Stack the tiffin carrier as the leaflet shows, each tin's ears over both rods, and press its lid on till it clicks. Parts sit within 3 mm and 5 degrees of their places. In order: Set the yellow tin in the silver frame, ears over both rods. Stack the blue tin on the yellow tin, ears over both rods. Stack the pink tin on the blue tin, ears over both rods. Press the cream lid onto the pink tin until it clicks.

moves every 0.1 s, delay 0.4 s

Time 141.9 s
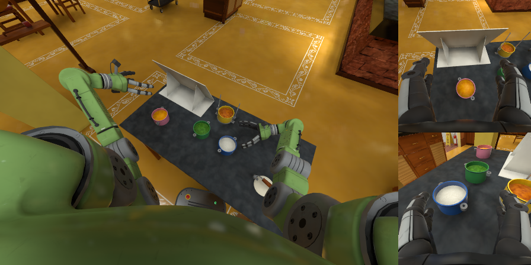C561 R565676344409542501501500600126t519426646i518574646m482574647r482426647e581621282 L427618388554557561575500434126t518574647i518426647m482426647r482574647e433610289

R500500497500498500500
hold
hold
R491505496499500499500
R483511494
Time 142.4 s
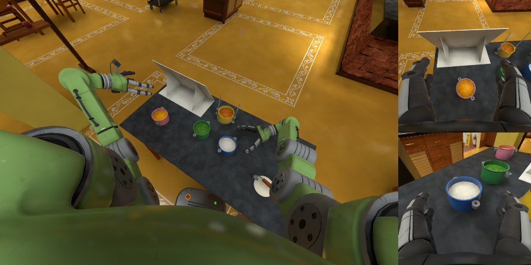C561 R565680338410541485483500599126t519426646i518574646m482574647r482426647e586616291 L427618387554557561575500434126t518574647i518426647m482426647r482574647e433610289

R477515493e483519488
R475516494501501499500
R474517494
R476516495500500500500
R482513495
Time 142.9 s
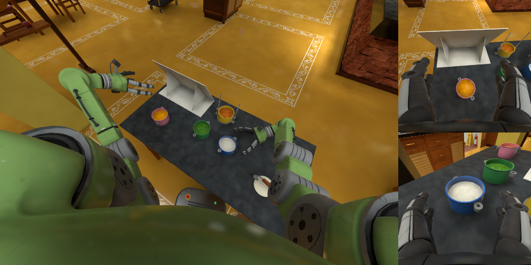C561 R560683337410541484482501598126t519426646i518574646m482574647r482426647e583618290 L427618387554557561575500434126t518574647i518426647m482426647r482574647e433610289

R487509497
R493505497
hold
hold
hold
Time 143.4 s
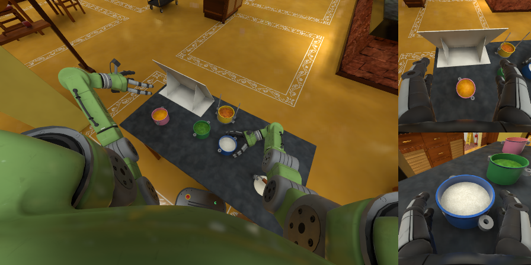C561 R549691335410541484482501598126t519426646i518574646m482574647r482426647e576626286 L427618388554557561575500434126t518574647i518426647m482426647r482574647e433610289

R500499499t500506500i500494500m500494500r500506500
Rt500512500i500488500m500489500r500512500
Rt500512500i500488500m500489499r500511499
Rt500509500i500489500m500490499r500510499
Rt500506500i500488500m500489500r500511500
Rt500501500i500499500m500499500r500501500
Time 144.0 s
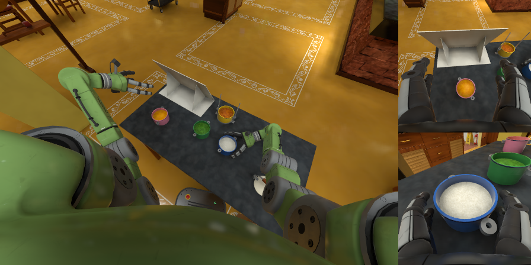C561 R548692334410541484483501598126t519428647i518572647m482572647r482428647e575627285 L427618388554557561575500434126t518574647i518426647m482426647r482574647e433610289

Rt500509503i500477502m500479502r500521502
Rt500527502i500454497m500456497r500544497
Rt500540499i500438489m500440488r500560488
Rm500442488
hold
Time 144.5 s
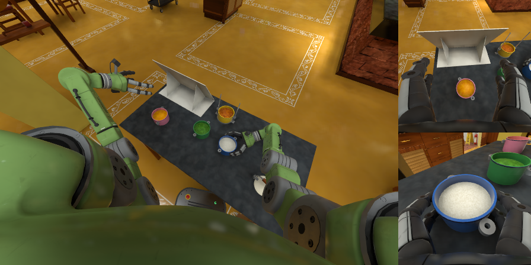C561 R548692334410541484483501598105t519439646i518561646m482559646r482441646e575627285 L427618387554557561575500434126t518574647i518426647m482426647r482574647e433610289

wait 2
R500489499500501500500
R500476501500502500500
R500461507501505500500
R501452512501509501500e494496484
R501447518500513501500m500446489r500557488
R501448522500516501500
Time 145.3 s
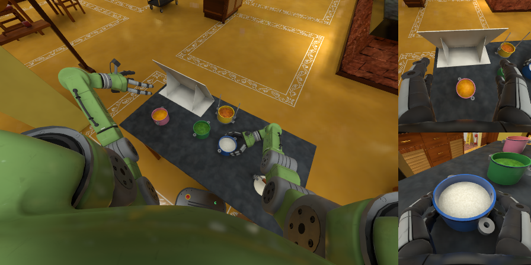C561 R548691334410541484483501599102t519440648i518558647m482556647r482443647e574627283 L427618387554557561575500434126t518574647i518426647m482426647r482574647e433610289

R501449525500518501500
R501450526500519502500
R500451527501519502500
R500454527501520501500
R500459527501520501500
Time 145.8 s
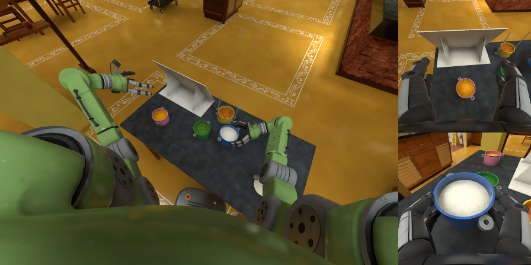C561 R548668343410543501502501600101t519440648i518557647m482554647r482445647e570626274 L427619388554557561575500434126t518574647i518426647m482426647r482574647e433610289

R500466526500520501500
R500473526500520501500
R500480527501520501500
R500487527501520500500
R500492527501520500500
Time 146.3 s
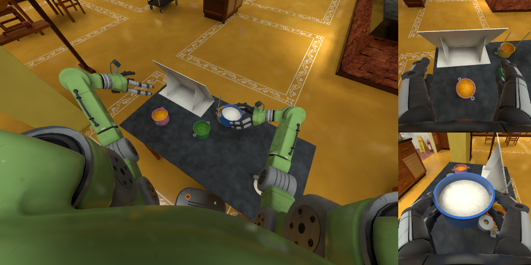C561 R548644358416542533537500593101t519440648i518557647m482554647r482445647e567624268 L427619388554557561575500434126t518574647i518426647m482426647r482574647e433610289

R500498527501520500500
R500502526501520500500
R500506525500519500500
R500508523501518500500
R500509518501514500500
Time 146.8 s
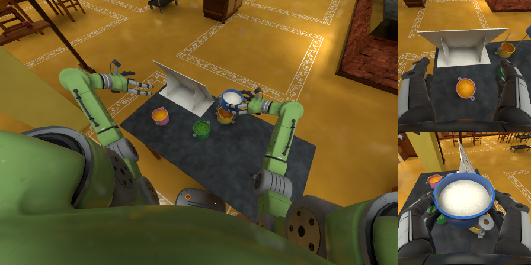C561 R548635374432542561567501574101t519440648i518557647m482554647r482445647e563625266 L427619388554557561575500434126t518574647i518426647m482426647r482574647e433610289

R500507512501510500500
R500503506
hold
hold
hold
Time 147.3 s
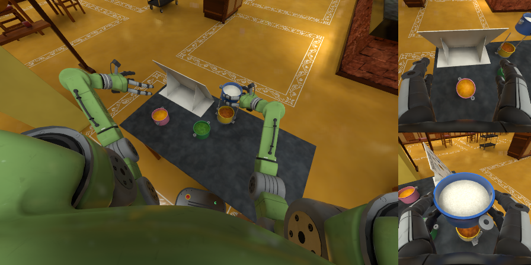C561 R549638388455542579587501550101t519440648i518557647m482554647r482445647e559628265 L427619388554557561575500434126t518574647i518426647m482426647r482574647e433610289

hold
R502501497498502499500
R504506496497503497500
R504515496497502498500
R503524496499501499500
R502526498
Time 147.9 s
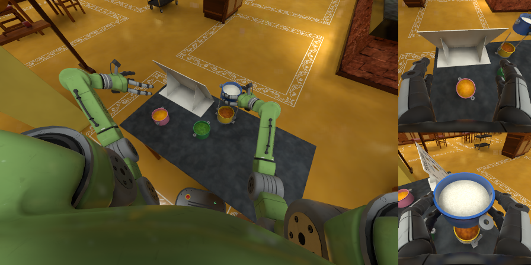C561 R549640390458541581589501546101t519440648i518557647m482554647r482445647e558628265 L427619387554557561575500434126t518574647i518426647m482426647r482574647e433610289

R501523498
R501516498
R501515498
R501519498
R500526498
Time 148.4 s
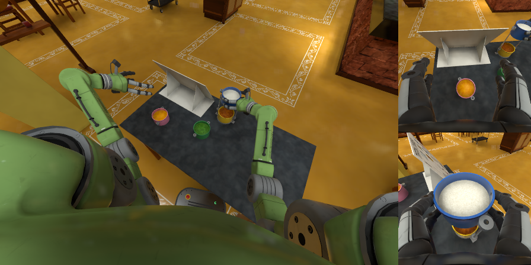C561 R550649389462546580590500543101t519440648i518557647m482554647r482445647e558629264 L427619388554557561575500434126t518574647i518426647m482426647r482574647e433610289

R500532498
R501534499
R501531498
R500524498
R500517498
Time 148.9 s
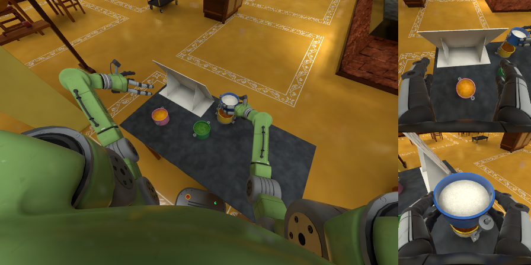C561 R550661389462546580590500543101t519440648i518557647m482554647r482445647e558632263 L427619388554557561575500434126t518574647i518426647m482426647r482574647e433610289

R501511498
R501506498
hold
hold
hold
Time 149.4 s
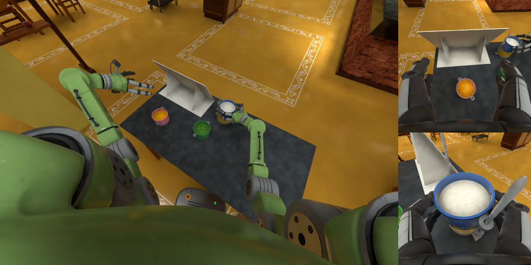C561 R550676389462545580590500543101t519440648i518557647m482554647r482445647e558635264 L427619387554557561575500434126t518574647i518426647m482426647r482574647e433610289

Rt500530501i500454495m500458495r500545495
R500501498t500510501i500484501m500485501r500516501
Rt500499500i500501500m500501500r500499500
R500500499t500499500i500501500m500501500r500499500
Rt500499500i500501500m500501500r500499500
Rt500498500i500501500m500501500r500499500
Rt500495499i500505500m500506500r500495500
Rt500491499i500513500m500515500r500487500
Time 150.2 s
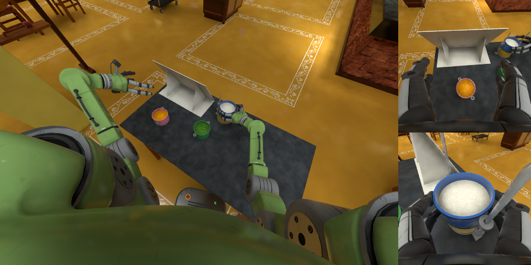C561 R550677389462545580590500543105t519438648i518559647m482556647r482443647e558635265 L427619388554557561575500434126t518574647i518426647m482426647r482574647e433610289

Ri500511500m500513500r500489500
Rt499497500i500504500
Ri500499500
R501498498
hold
hold
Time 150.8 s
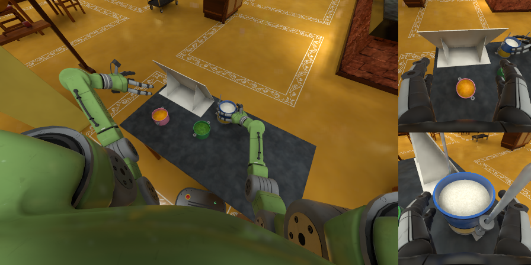C561 R550677389462545580590500543126t519428647i518572647m482571647r482429647e558635264 L427619388554557561575500434126t518574647i518426647m482426647r482574647e433610289

hold
R504495492 L501508497500499501500
R508489483 L501518496499498501500
R513484472 L501529494498497502500
R517479465499500500500 L500537492498497503500
R520475462 L500544491497497503500
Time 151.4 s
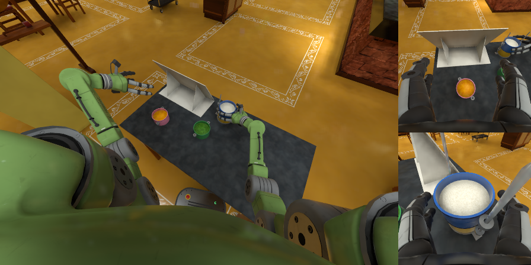C561 R550677389462545580590500543126t518429647i518571647m482571647r482429647e558635264 L427619388554557561575500434126t518574647i518426647m482426647r482574647e433610289

R523472465498500500500 L500547492497496503500
R527471480495500498500 L500548492497496503500
R529471495492500496500 L500549492497496503500
R526475503491500496500 L500549493496496503500
R519483504493501498500 L501549493496496503500
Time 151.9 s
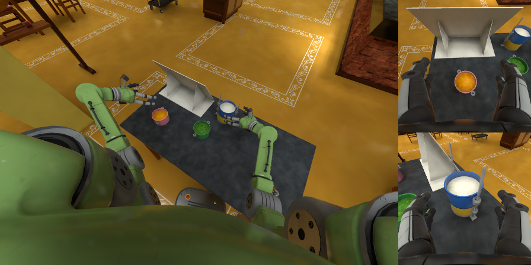C561 R558666373462546580590500543126t518429647i518571647m482571647r482429647e556635252 L427638385549562561578500438126t518574647i518426647m482426647r482574647e437617285

R510490502 L500544492497496502500
R503496499499500499500 L500539492498496502500
L500530493498497502500
L500521495
L500510497499499501500
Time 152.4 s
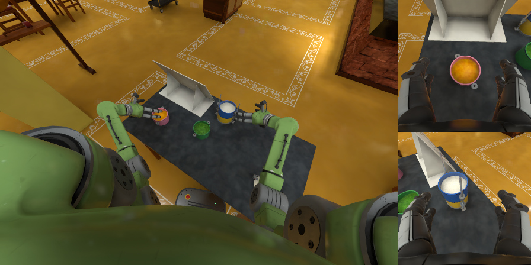C561 R570655371465557574591501542126t518429647i518571647m482571647r482429647e559630254 L427664381541568560582500443126t518574647i518426647m482426647r482574647e441625278

L500503499
L500499500
L500499499
hold
hold
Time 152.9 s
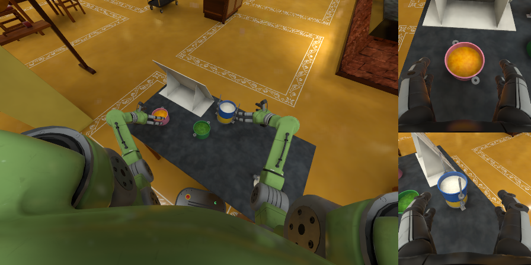C561 R571655371466558574591500542126t518429647i518571647m482571647r482429647e560630255 L427676379538571560584500446126t518574647i518426647m482426647r482574647e443629276

hold
L500499499
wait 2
L502506503
L505514507
L508520510500500499500
L508522512
L508522511
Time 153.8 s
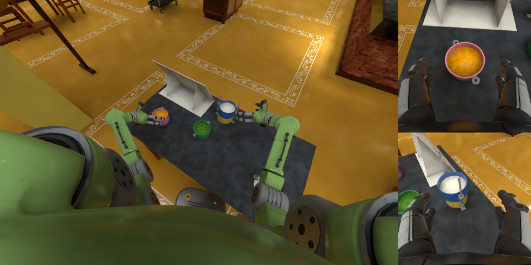C561 R570655371466558574591500542126t518429647i518571647m482571647r482429647e560630255 L426676379538571560584500446126t518574647i518426647m482426647r482574647e443629276

L507519510
L506515507
L505511505
L503506502
hold
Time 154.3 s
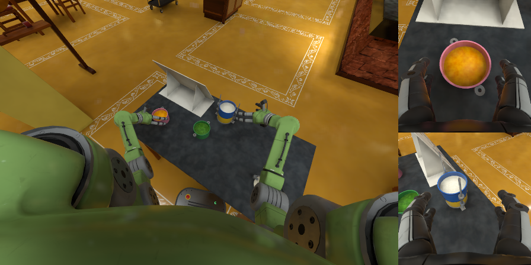C561 R570655371466558574591500542126t518429647i518571647m482571647r482429647e560630255 L429685384538571559584499446126t518574647i518426647m482426647r482574647e442630281

hold
hold
Lt500494500i500506500m500506500r500494500
Lt500489500i500511500m500511500r500489500
Lt500489500i500511500m500511500r500489500
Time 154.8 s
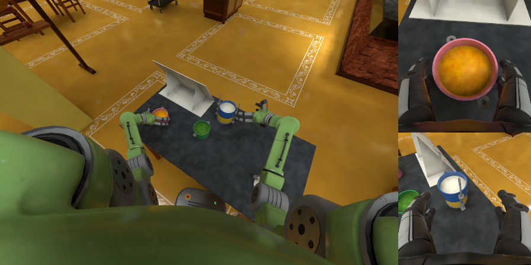C561 R570655371466558574591500542126t518429647i518571647m482571647r482429647e560630255 L432692388538571560584500446126t518574647i518426647m482426647r482574647e442631283

Lt500491500i500511500m500511500r500489500
Lt500494500i500511500m500511500r500489500
Lt500501501i500503501m500503501r500497501
Lt500487503i500525501m500524501r500476501
Lt500469502i500548496m500547496r500452496
Lt500459499i500560489m500558489r500440489
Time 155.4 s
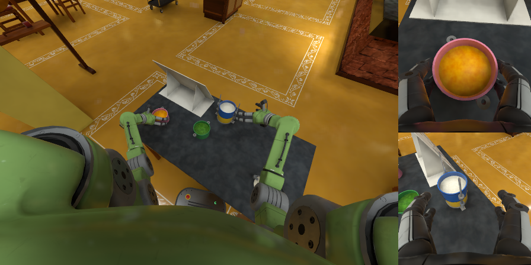C561 R570655371466558574591500542126t518429647i518571647m482571647r482429647e560630255 L432692388538571560584500446105t518561647i518440647m482441647r482559647e442631283

Lt500460498
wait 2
L501489499501501500500
L504478496501503500500
L511465490501507500500
R501499498 L520460482500513500500
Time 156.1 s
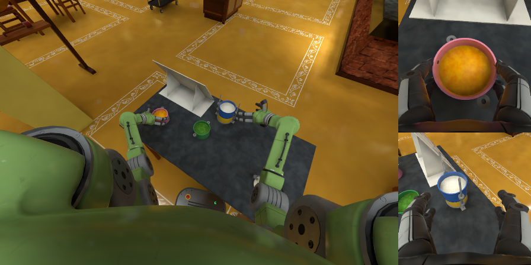C561 R570655371466558574591500542126t518429647i518571647m482571647r482429647e560630255 L432692388538571559584500446101t519560648i518443647m482445648r482557648e442631283

L526458477500517500500
L529459475501519499500
L530461474500520499500
L530461475500521499500
L529461475500521499500
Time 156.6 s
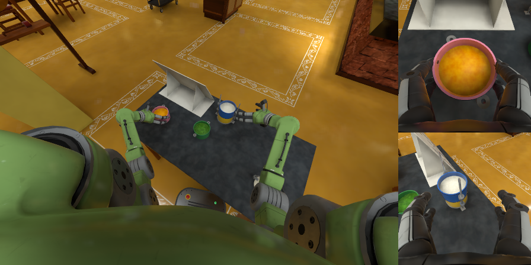C561 R571655371466558574591500542126t518429647i518571647m482571647r482429647e560630255 L437680383544571555578500438101t518560648i518443647m482445648r482556648e444629279

L530461475500520499500
L530461475500520499500
L530461474500521499500e503487503
Re500501501 L529463475500520499500e503485504
L527466478500518500500
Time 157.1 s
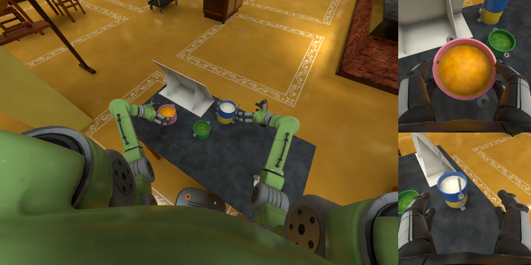C561 R571655371466558574591500542126t518429647i518571647m482571647r482429647e560630255 L452661370560571537553500415101t518560648i518443647m482445648r482556648e446624276

L521472483500515499500
L514480487499511499500e501492505
L508489493
L503495497
hold
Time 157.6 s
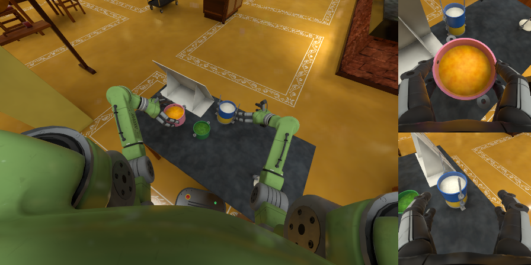C561 R571655371466558574591500542126t518429647i518571647m482571647r482429647e560631255 L467643357569571516522501402101t518560648i518443647m482445648r482556648e448616276

hold
hold
B499503496
B499507488
B498513479
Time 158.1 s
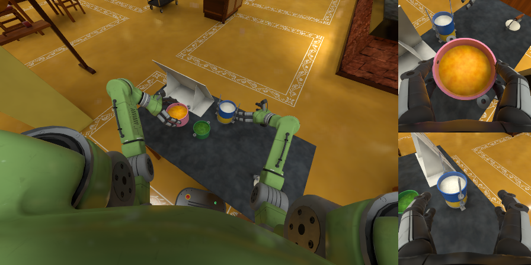C561 R570654371466558574591500542126t518429647i518571647m482571647r482429647e560630255 L471637354570571509512500401101t518560648i518443647m482445648r482556648e449614277

B497518471
B496523463
B496528455
B495533448
B495537441
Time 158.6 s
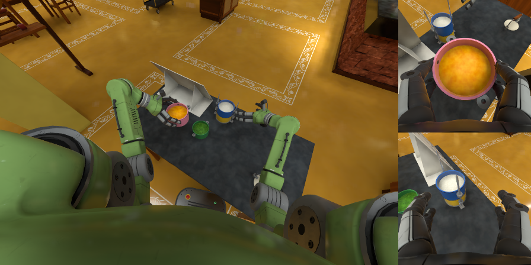C561 R570655371465558574591500542126t518429647i518571647m482571647r482429647e559631255 L471637354570571508512499401101t518560648i518443647m482445648r482556648e448614277

B494540435
B494543429
B494546425
B494549421
B494552418
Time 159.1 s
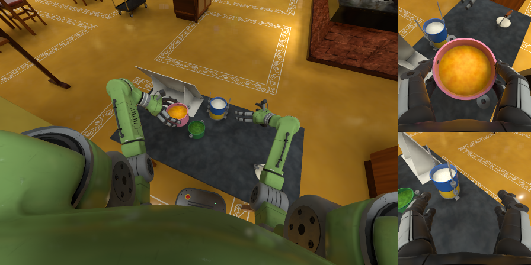C561 R570655371466558574591500542126t518429647i518571647m482571647r482429647e559631256 L471637354570571508512499401101t518560648i518443647m482445648r482556648e448614278

B494553415
B494553414
B494553414
B494553416
B494552417
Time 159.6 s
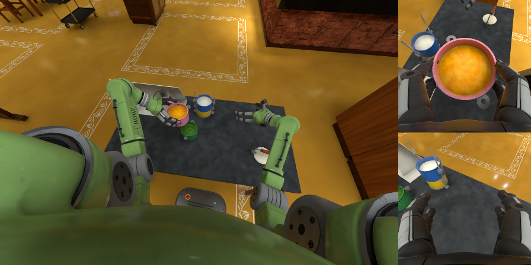C561 R570655371465557574591500542126t518429647i518571647m482571647r482429647e559631256 L471637354570571508512499401101t518560648i518443647m482445648r482556648e448614278

B494550419
B494548421
L500498499501500500500 B494546426
B494543431
B495539437
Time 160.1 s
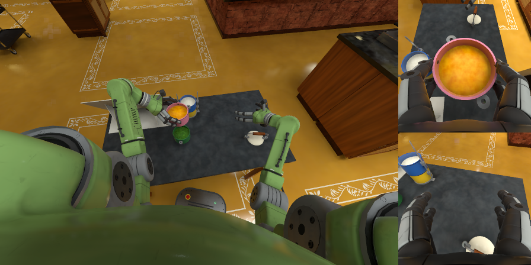C561 R571655372466558574591500542126t518429647i518571647m482571647r482429647e560631256 L471637354570571508512499401101t518560648i518443647m482445648r482556648e449614278

B495535443
B496531450
B496526457
L501498498 B497521465
B497516473
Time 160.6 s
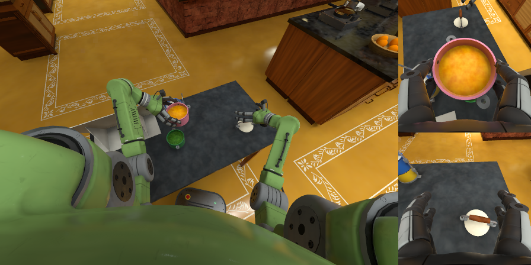C561 R571654371466558574591500542126t518429647i518571647m482571647r482429647e559631255 L471637354570571509512500401101t518560648i518443647m482445648r482556648e448614279

B498511482
B499506491
hold
hold
L500498500
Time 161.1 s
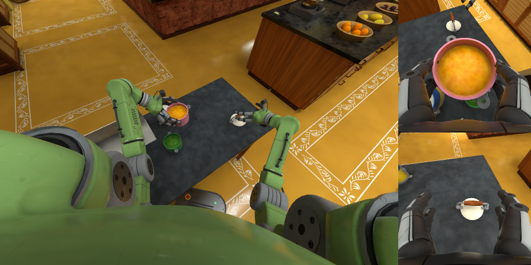C561 R571654371466558574591500542126t518429647i518571647m482571647r482429647e561631255 L471637354570570509512500401101t518560648i518443647m482445648r482556648e449614277

L493498507
L484499516
L474499527
L468499535500499500500
L464499541
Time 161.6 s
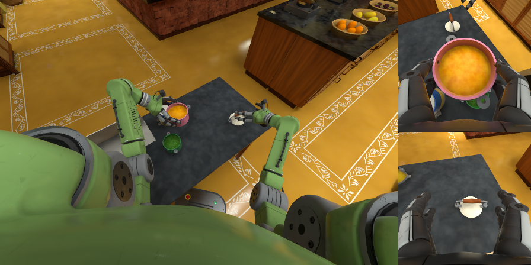C561 R570655371466558574591500542126t518429647i518571647m482571647r482429647e560631255 L471637354570571509512500401101t518560648i518443647m482445648r482556648e448614277

L463500542
L464499541501499501500t500462498i500560488
L467498537
L473497528501498501500
Re501499501 L482498519e488495520
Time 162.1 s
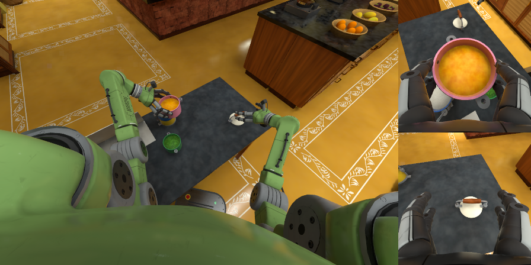C561 R571654371466558574591500542126t518429647i518571647m482571647r482429647e560631255 L458638369571570508512499401101t518560648i518443647m482445648r482556648e441609293

L491498509
hold
hold
hold
hold
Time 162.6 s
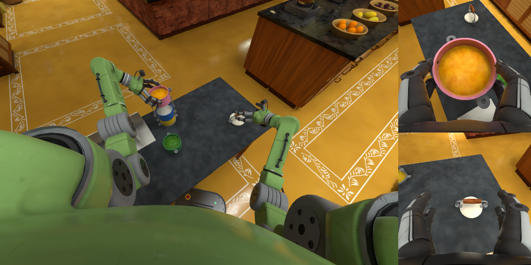C561 R571654371466558574591500542126t518429647i518571647m482571647r482429647e560630255 L443638387571570508513499401101t518560648i518443647m482445648r482556648e431601311

hold
L501498499
L501498499
L501498499
hold
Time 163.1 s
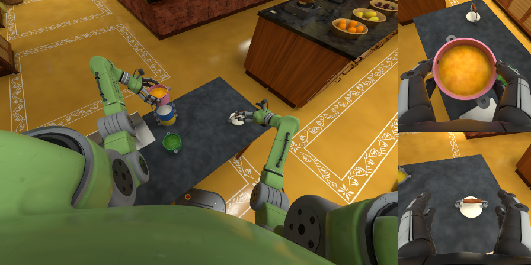C561 R571654371466558574591500542126t518429647i518571647m482571647r482429647e560630255 L442638388570571509514499401101t518560648i518443647m482445648r482556648e430601312

hold
L501507498500500501500
L501517498
L501524498
L500524498501500500500
L500521498
L501515498
